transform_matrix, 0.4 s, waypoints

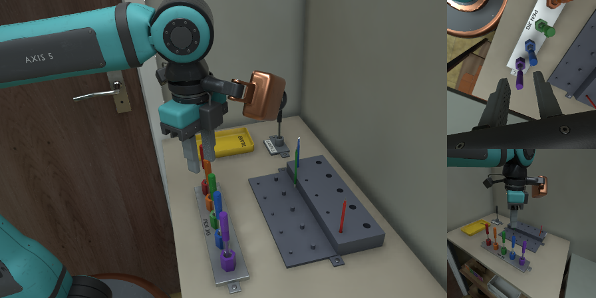R 403 -63 241, 0 -1 -100, 77 64 -1, 30. Camera 363 -569 597, 13 82 -56, 97 -21 -8
matrix: -0.637 0.771 -0.003 0.403 0.770 0.637 -0.012 -0.063 -0.007 -0.010 -1.000 0.241; gripper: 0.030

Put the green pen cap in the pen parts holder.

matrix: -0.571 0.821 -0.001 0.401 0.821 0.571 0.000 -0.014 0.001 -0.001 -1.000 0.242
